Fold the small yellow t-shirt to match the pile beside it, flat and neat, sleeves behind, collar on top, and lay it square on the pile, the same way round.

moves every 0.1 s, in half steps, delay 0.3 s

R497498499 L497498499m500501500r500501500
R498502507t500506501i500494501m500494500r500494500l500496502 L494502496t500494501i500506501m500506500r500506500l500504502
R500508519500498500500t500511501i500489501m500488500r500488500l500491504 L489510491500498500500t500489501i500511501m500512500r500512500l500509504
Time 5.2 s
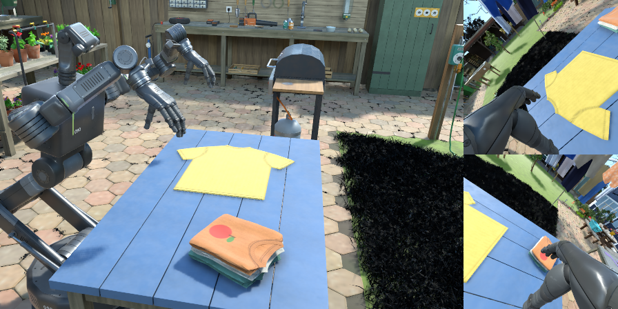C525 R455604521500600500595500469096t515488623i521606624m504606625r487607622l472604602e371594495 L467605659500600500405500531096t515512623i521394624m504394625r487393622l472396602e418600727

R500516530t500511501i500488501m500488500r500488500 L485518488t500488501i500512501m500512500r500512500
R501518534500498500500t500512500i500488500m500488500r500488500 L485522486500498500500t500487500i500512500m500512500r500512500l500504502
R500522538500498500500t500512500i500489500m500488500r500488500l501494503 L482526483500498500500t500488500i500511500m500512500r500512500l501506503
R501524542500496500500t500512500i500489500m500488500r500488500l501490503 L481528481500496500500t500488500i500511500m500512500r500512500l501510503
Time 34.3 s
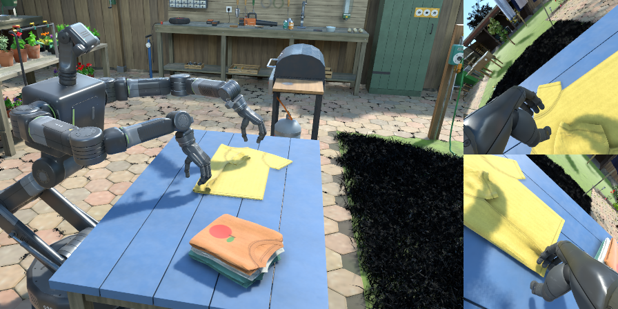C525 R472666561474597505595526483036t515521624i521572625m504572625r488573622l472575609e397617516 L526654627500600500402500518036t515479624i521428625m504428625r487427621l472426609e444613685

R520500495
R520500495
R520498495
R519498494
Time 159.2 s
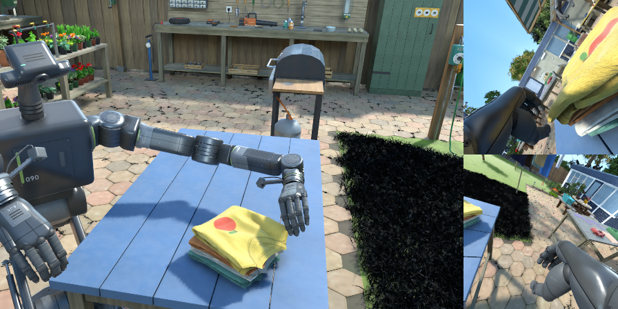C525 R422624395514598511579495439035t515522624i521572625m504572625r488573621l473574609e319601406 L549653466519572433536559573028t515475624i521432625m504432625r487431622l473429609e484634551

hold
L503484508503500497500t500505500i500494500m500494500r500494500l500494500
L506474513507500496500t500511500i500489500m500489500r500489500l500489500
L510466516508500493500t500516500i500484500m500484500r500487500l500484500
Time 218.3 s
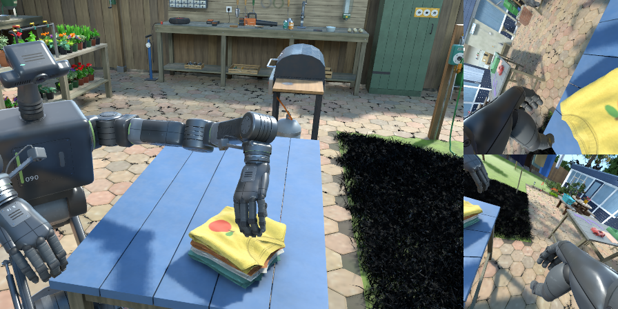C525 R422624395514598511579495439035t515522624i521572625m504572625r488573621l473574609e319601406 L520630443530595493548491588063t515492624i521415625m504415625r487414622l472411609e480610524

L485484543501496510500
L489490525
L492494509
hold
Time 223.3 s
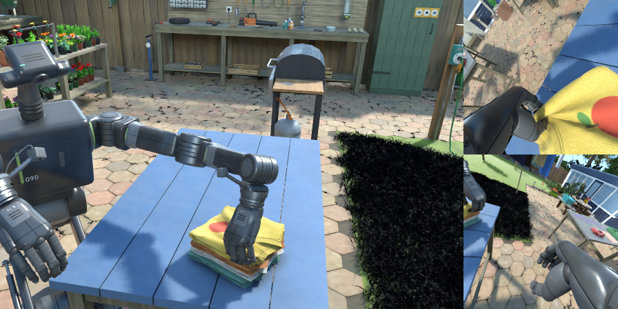C525 R422624395514598511579495439035t515522624i521572625m504572625r488573621l473574609e319601406 L514656444519597518555475580006t516463622i521443624m504442624r487444622l472443610e476617514

L502498506t499500500i500501500
L499498503
Lt499500501l500501500
Li500501500
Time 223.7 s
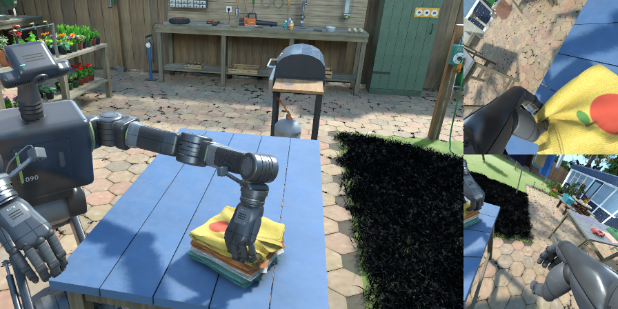C525 R422624395514598511579495439035t515522624i521572625m504572625r488573621l473574609e319601406 L514656446520596519554473579007t516466623i521443625m504444625r487447622l472446610e477617515

Lt499500500m500500501
Lt500499500i500502500m500501501r501502500l500501500
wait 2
L499498503501500497500i500502500m500501500r500502500l500501500
L499496503504500494500i500501500m500499500r500499500l500499500
L497494503509500490500t499503500i500495500m500493500r499491500l498492500
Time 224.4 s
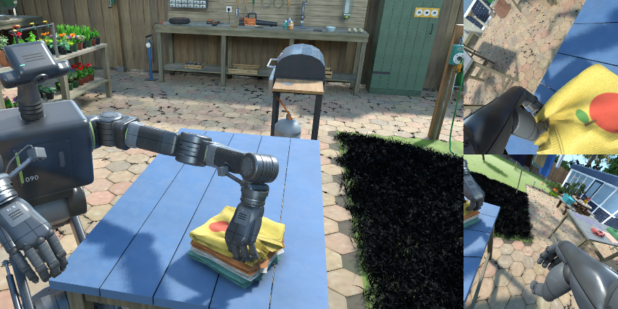C525 R422624395514598511579495439035t515522624i521572625m504572625r488573621l473574609e319601406 L515656446520596520554472579008t516468625i521444625m504445625r488449622l472447610e476617514

L497494505511500490500t499506500i500489500m500488500r500487500l499485500
L497494503513502489500t499507500i500488500m500488500r500484500l501484500
L497492503513502487500r501490500e490484484
L497492503513502487500r500494500l501494499e490484489
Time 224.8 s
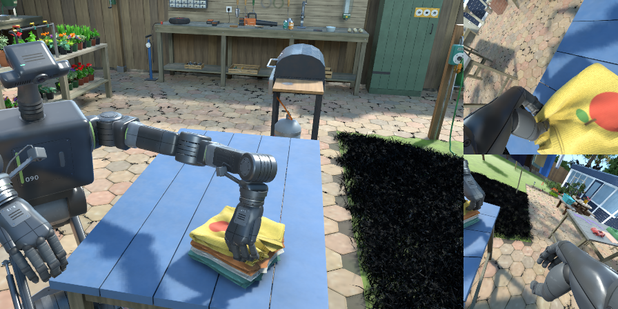C525 R422624395514598511579495439035t515522624i521572625m504572625r488573621l473574609e319601406 L515656446524594523553467578010t516468625i521443626m504443625r487447622l472446610e476616514

L497494505511500488500
L497494503511500490500l500499500
hold
hold
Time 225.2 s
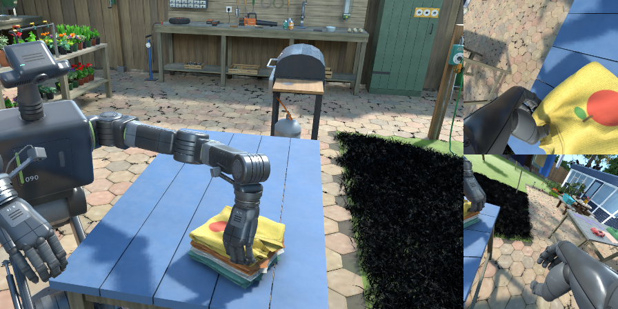C525 R422624395514598511579495439035t515522624i521572625m504572625r488573621l473574609e319601407 L515654447532589531551456574028t515475625i521431626m504431625r488432622l473430609e475613512

hold
hold
hold
L504498499497502497500
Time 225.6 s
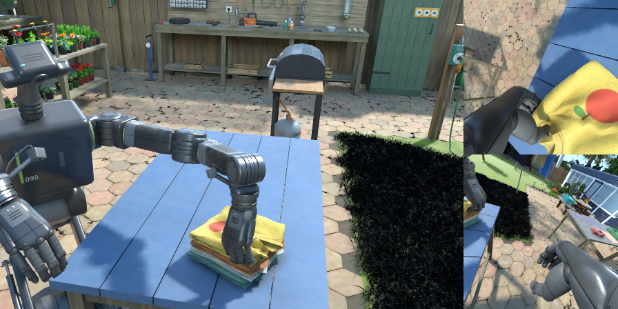C525 R422624395514598511579495439035t515522624i521572625m504572625r488573621l473574609e319601406 L515654447536586536549450572029t515475625i521431626m504431625r487431622l472429609e474612510

L511498496492504494500
L515498493489504493500
L513498494489502493500
L513498494489502493500
L515496493487504494500
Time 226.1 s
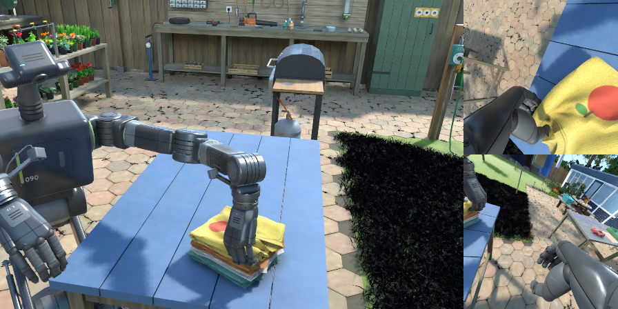C525 R421624395514598511579495439035t515522624i521572625m504572625r488573621l473574609e319601406 L517654446538587532549451573029t515475625i521431626m504431625r487431622l472429609e474613511

L515496493487504494500
L513498494489504493500
L513498494491504492500
L512498492491502492500
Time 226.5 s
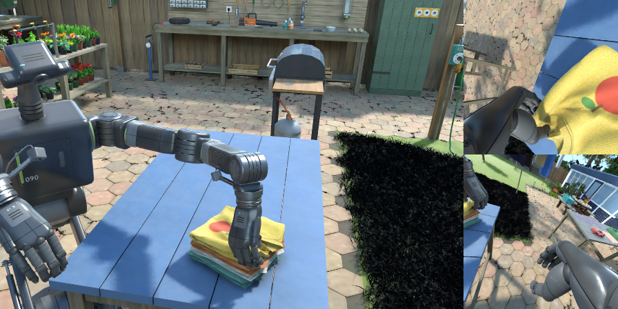C525 R422624395514598511579495439035t515522624i521572625m504572625r488573621l473574609e319601406 L521654444543587524548455575029t515475625i521431626m504431625r487431622l472429609e476614513

L512498492491502492500
L512498492491504492500
L512498492490504491500
L512498492490502491500
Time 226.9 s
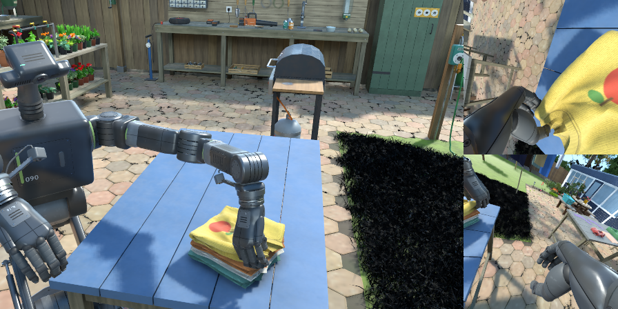C525 R422624395514598511579495439035t515522624i521572625m504572625r488573621l473574609e319601406 L524654442548586518547458577029t515475625i521431626m504431625r487431622l472429609e477615515

L513498494490502491500
L513498494493502492500
L507498496496502495500
hold
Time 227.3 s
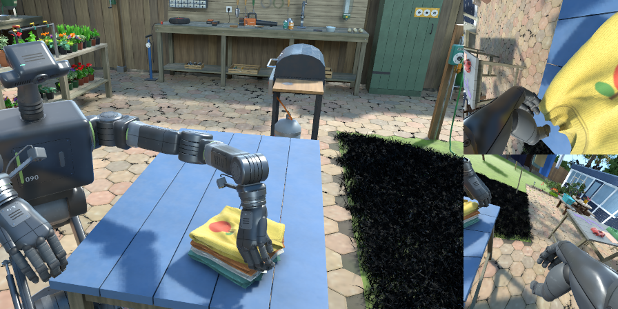C525 R422624395514598511579495439035t515522624i521572625m504572625r488573621l473574609e319601406 L528654440554584511546460579029t515475625i521431626m504431625r487431622l472429609e478616517

hold
hold
L498482501496500501500t500505500i500496500m500495500r500495500l500495500
L498466501493500504500t500510500i500490500m500490500r500490500l500490500
L496454501492498507500t500515500i500485500m500485500r500485500l500485500
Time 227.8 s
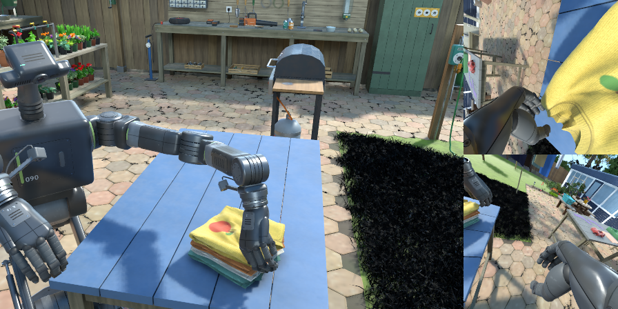C525 R422624395514598511579495439035t515522624i521572625m504572625r488573621l473574609e319601406 L529654438556582508546460579029t515475625i521431626m504431625r487431622l472429609e478616517

L496450501490498508500t500513500i500488500m500488500r500488500l500488500
L497446503489498510500
L498448507489498512500
L496448514491498516500
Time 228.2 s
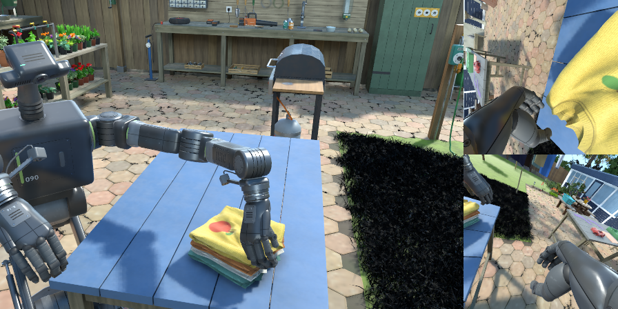C525 R422624395514598511579495439035t515522624i521572625m504572625r488573621l473574609e319601406 L529649438554584505547465581048t515484625i521422626m504422625r487421622l472419610e478614518

L493450523492496520500
L489452537491494522500
L487458549491494522500
L486462560492494520500e522498554
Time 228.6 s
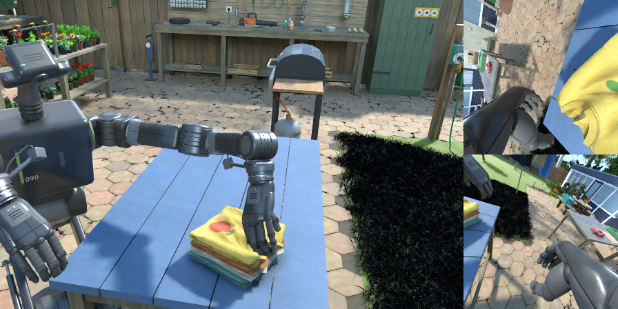C525 R422624395514598511579495439035t515522624i521572625m504572625r488573621l473574609e319601406 L528637440544590499549477584062t514492625i521415626m504415625r487414622l472412610e478609518

L486466564494496519500e519502561
L484474565493496517500e521506561
L483480563493496517500
L485484556494496515500
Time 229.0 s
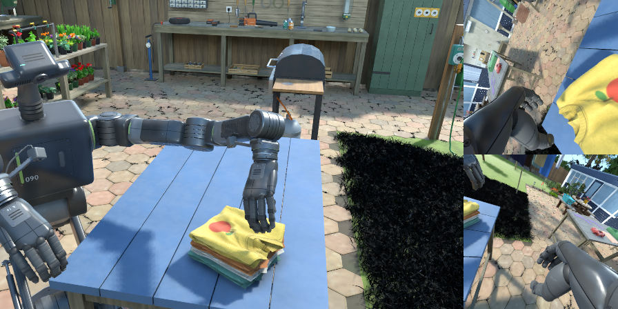C525 R422624395514598511579495439035t515522624i521572625m504572625r488573621l473574609e319601406 L526630448532595495548489587063t514492625i521415626m504415625r487414622l472412610e481609526

L488490546496498512500
L490492527
L495496510
hold
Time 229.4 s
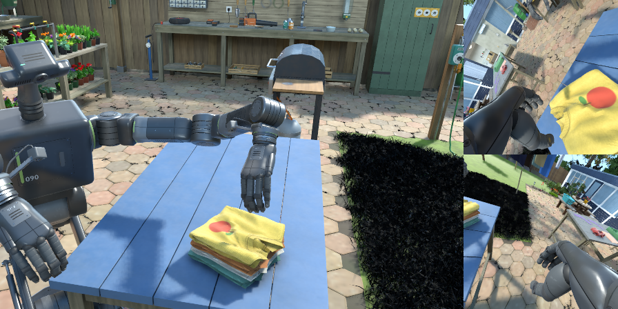C525 R422624395514598511579495439035t515522624i521572625m504572625r488573621l473574609e319601407 L523626461521597491546498589063t514492625i521415626m504415625r487414622l472412610e484611540

hold
hold
hold
L497506497
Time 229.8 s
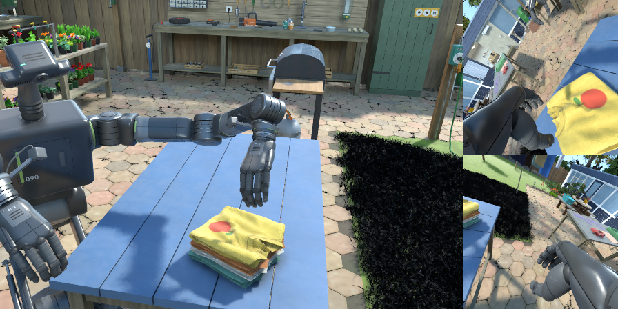C525 R422624395514598511579495439035t515522624i521572625m504572625r488573621l473574609e319601406 L522626464519598490546501589063t514492625i521415626m504415625r487414622l472412610e485612543

L499514492501500502500
L502522487503502503500
L502526487503504503500
L502532487503504503500
L502534487501504504500
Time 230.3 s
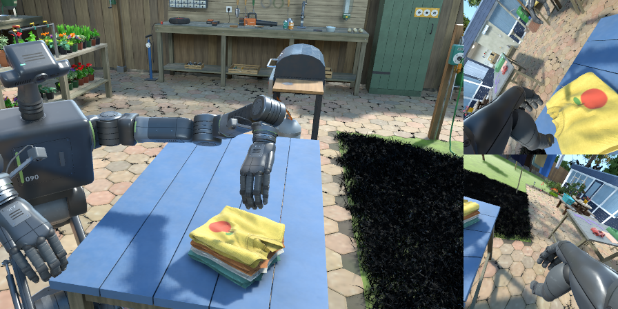C525 R422624395514598511579495439035t515522624i521572625m504572625r488573621l473574609e319601406 L522627463518598490546501589063t514492625i521415626m504415625r487414622l472412610e485613542

L502538487501504504500
L502540489503504503500
L501542491504504505500
L498542494504504505500
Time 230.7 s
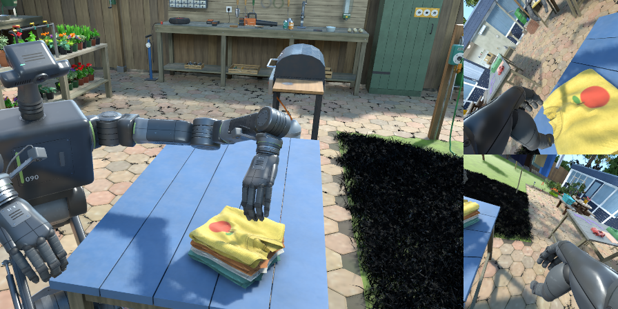C525 R422624395514598511579495439035t515522624i521572625m504572625r488573621l473574609e319601406 L523634460515599492548500588063t514492625i521415626m504415625r487414622l472412610e484614538

L497538497
L498536501
L498534501500502500500
L498532501
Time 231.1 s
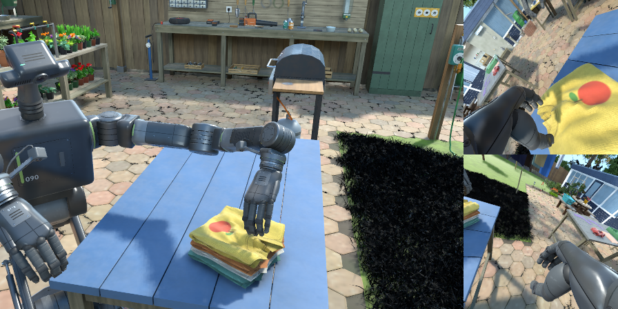C525 R422624395514598511579495439035t515522624i521572625m504572625r488573621l473574609e319601406 L524645458511599494551500586063t514492625i521415626m504415625r487414622l472412610e483618534

L496526501500500500500
L496520501
L496510501
Li500499500r500501500
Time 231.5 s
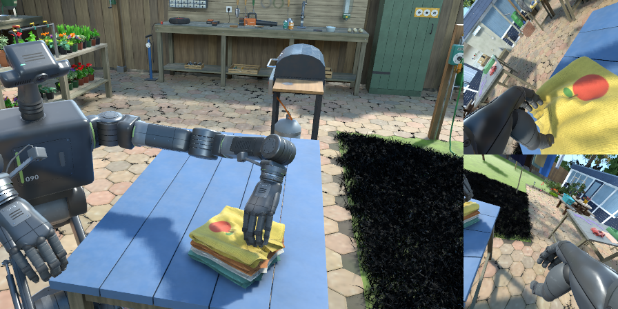C525 R422624395514598511579495439035t515522624i521572625m504572625r488573621l473574609e319601407 L524652458510599494552500586063t514492625i521415626m504415625r487414622l472412610e483622534

Lt501495500i500501500m500502500r500505500l500505500
Lt501490500i500504500m500503500
Lt501490499l500504499
Li500505499m500504499r500504500l500503499
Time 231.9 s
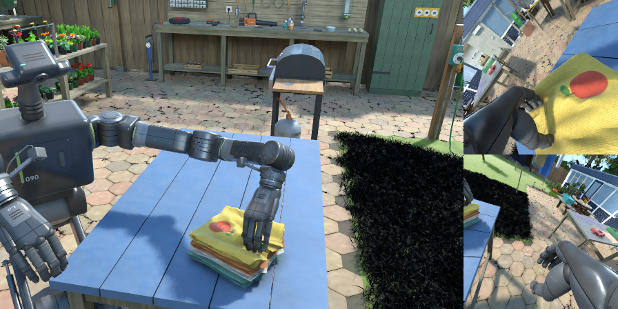C525 R422624395514598511579495439035t515522624i521572625m504572625r488573621l473574609e319601407 L524655458510599494551500586063t514492625i521415626m504415625r487415622l472412610e484623535

Lr500505500l500504500
L499496503t500504500i500499500m500499500r501500500l500500501
L501496504t499512501i500491501m500492501r500490500l500493500
L502496506501500497500t499517501i500486501m500487501r500484500l500485498
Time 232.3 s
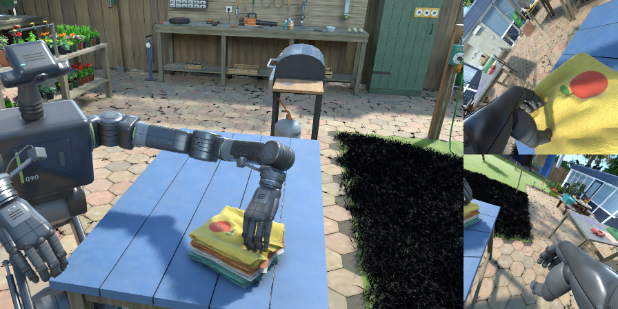C525 R422624395514598511579495439035t515522624i521572625m504572625r488573621l473574609e319601407 L524655458510599494551500586049t516482624i521419626m504418625r487420622l472418609e484623535

L500496506t500515500i500489500m500489500r500486499
L500496506502500499500i500494499
L500496506502500499500
Lt500501500r500499500l500499500
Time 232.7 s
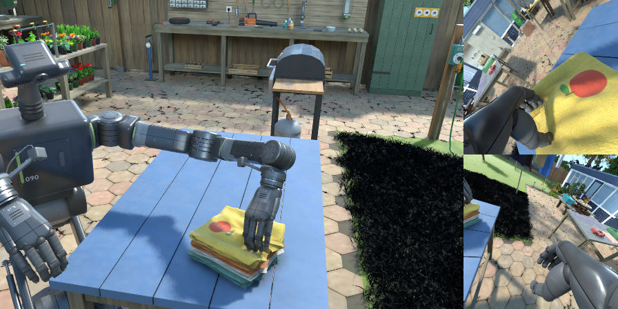C525 R422624395514598511579495439035t515522624i521572625m504572625r488573621l473574609e319601406 L525655459511599494551499586065t515492625i521412626m504412626r488413622l472412609e484623535

hold
hold
hold
hold
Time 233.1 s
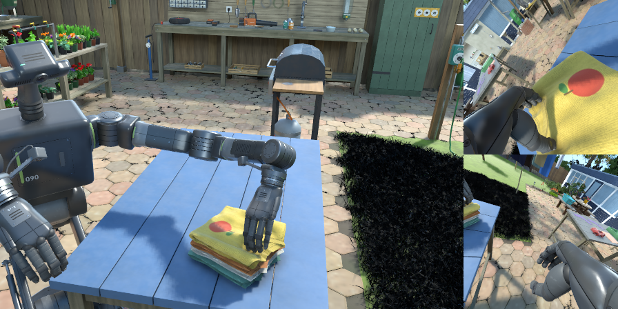C525 R422624395514598511579495439035t515522624i521572625m504572625r488573621l473574609e319601406 L525654460511599495551498586080t515501624i521406625m504406625r488405621l472405607e484622535

hold
L496484501
L496472501
L496462501e501476489
L498456501e498470488
L498448501
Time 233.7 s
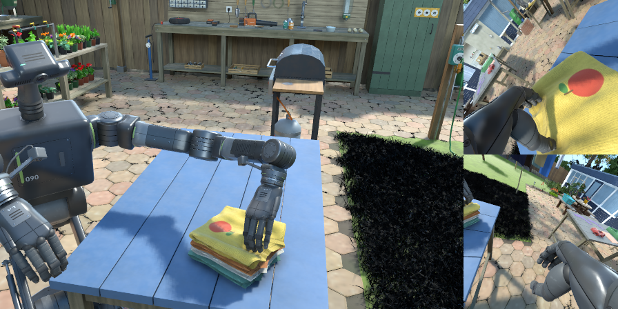C525 R422624395514598511579495439035t515522624i521572625m504572625r488573621l473574609e319601406 L525654460511599495551498586080t515501625i521406625m504406625r488405621l472405607e484622535

L496446501
L495448504500494500500
L494452508501486502500
L494454521501478502500
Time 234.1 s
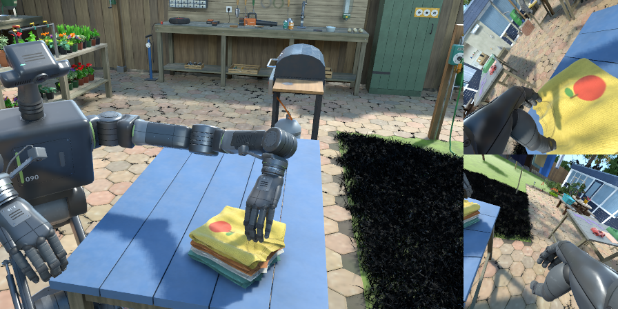C525 R422624395514598511579495439035t515522624i521572625m504572625r488573621l473574609e319601406 L525645460511599495551498586080t515501625i521406625m504406625r488405621l472405607e483617534

L491454537499472503500
L488458553499470504500
L486460564499468504500
L485466566499466504500
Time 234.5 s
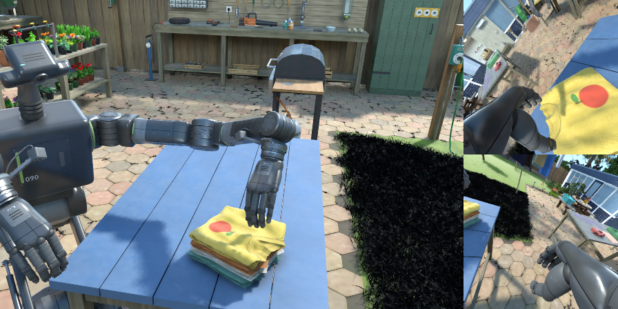C525 R422624395514598511579495439035t515522624i521572625m504572625r488573621l473574609e319601407 L525635462511599497543498590080t515501625i521406625m504406625r488405621l472405607e484613536

L484468565499464504500
L483474556500466506500e497498566
L483476550500466506500e495492561
L483478544499466504500
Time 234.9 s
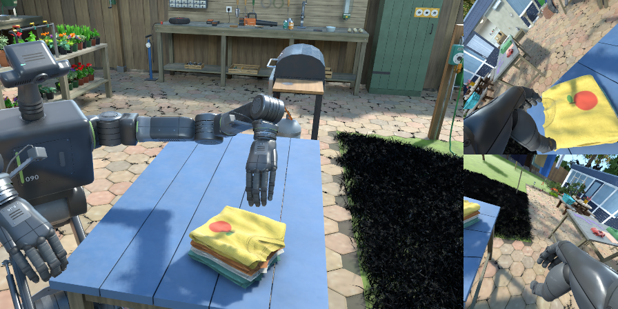C525 R422624395514598511579495439035t515522624i521572625m504572625r488573621l473574609e319601406 L522627476509600498518500598080t515501625i521406625m504406625r488405621l472405607e486615556

L483478542499466504500
L482480540499468504500
L483484537499470504500
L484486535499472504500
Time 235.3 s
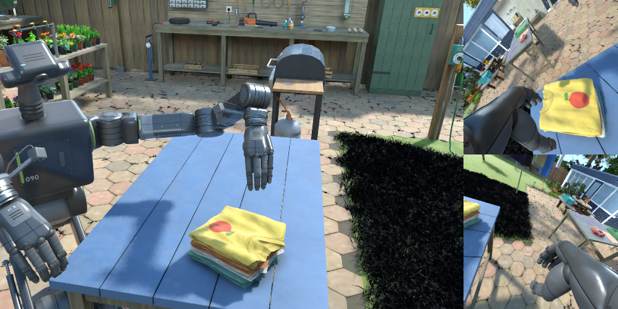C525 R422625395514598511579495439035t515522624i521572625m504572625r488573621l473574609e319602406 L519623485506600500496500600080t515501625i521406625m504406625r488405621l472405607e484614566

L485488530501474502500
L484492527501476502500
L485494524501478502500
L486494522499482503500
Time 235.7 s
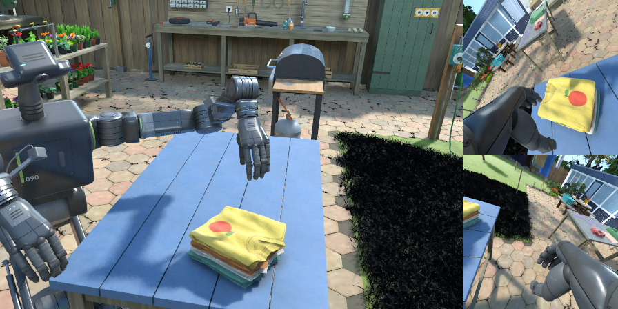C525 R422624395514598511579495439035t515522624i521572625m504572625r488573621l473574609e319601406 L516620493502600500474501597080t515501625i521406625m504406625r488405621l472405607e482614575

L489494517499486503500
L492496509501492502500
hold
L497498499500500500500
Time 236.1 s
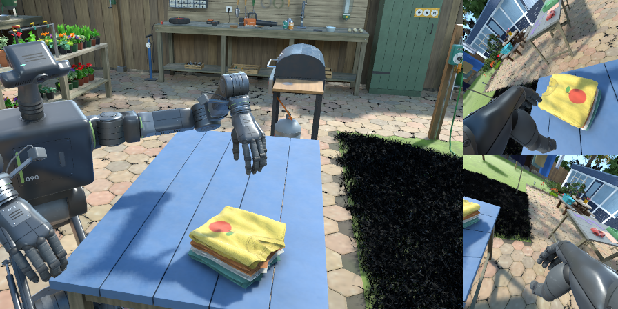C525 R422624395514598511579495439035t515522624i521572625m504572625r488573621l473574609e319601406 L513619498501600500459500591080t515501625i521406625m504406625r488405621l472405607e481614580

hold
hold
hold
hold
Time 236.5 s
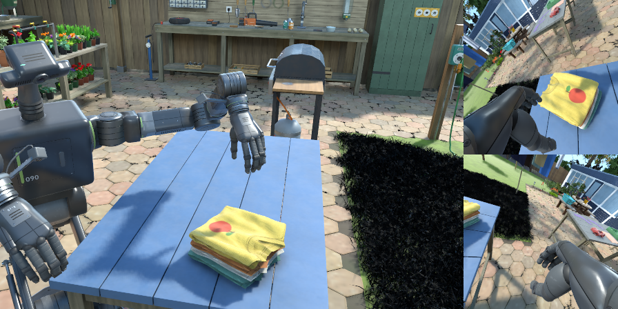C525 R422624395514598511579495439035t515522624i521572625m504572625r488573621l473574609e319601406 L513619499500600500455500589080t515501625i521406625m504406625r488405621l472405607e480614581

hold
hold
hold
hold
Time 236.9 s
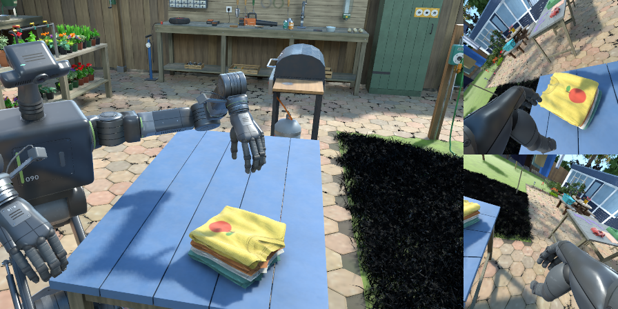C525 R422624395514598511579495439035t515522624i521572625m504572625r488573621l473574609e319601406 L513619499500600500455500589080t515501625i521406625m504406625r488405621l472405607e480614581

hold
hold
hold
hold
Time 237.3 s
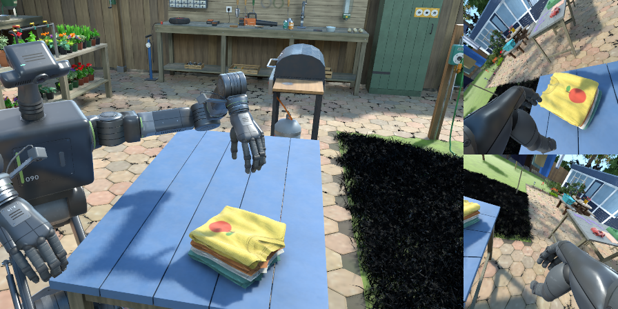C525 R422624395514598511579495439035t515522624i521572625m504572625r488573621l473574609e319601406 L513619499500600500455500590080t515501625i521406625m504406625r488405621l472405607e480614581

done
